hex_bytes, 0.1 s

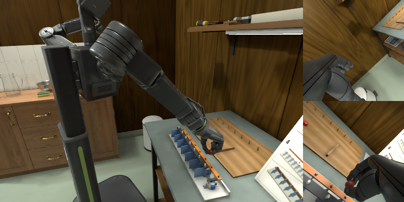R 203 413 528, 3 100 -2, 98 -2 18, 10, tips 13 26 104, 19 48 106, 5 48 105, -8 34 53, -18 33 48. L -298 79 1291, 0 100 -1, -99 0 -17, 81, tips 13 10 103, 18 -89 104, 3 -90 105, -11 -90 102, -24 -88 86. Camera 1310, -1 36 93, 100 4 0

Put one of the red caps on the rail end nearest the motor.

7CE7C4833800800800EE48008008008008008008008008008008008008008008008018067FF800800800000800800800800800800800800800800800800800800800
